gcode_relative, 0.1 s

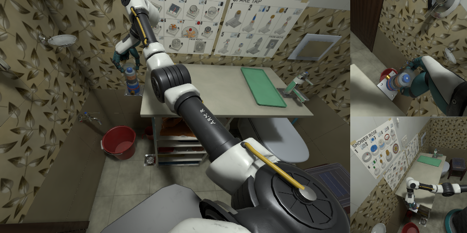R 682 -196 129, 0 1 -100, 26 97 0, 54, tips 16 12 124, 24 80 125, 6 81 125, -10 40 66, -21 39 60. Base. Head -34 45. Camera 126 -48 474, 48 -39 -78, -55 -83 8

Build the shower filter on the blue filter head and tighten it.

G91 G1 X0.0 Y0.0 Z0.0 A0.0 B0.0 C0.0 S36.3
M100 (thumb) 1.1 5.6 -1.1
M100 (index) -0.2 -3.5 -1.0
M100 (middle) 0.3 -3.5 -1.1
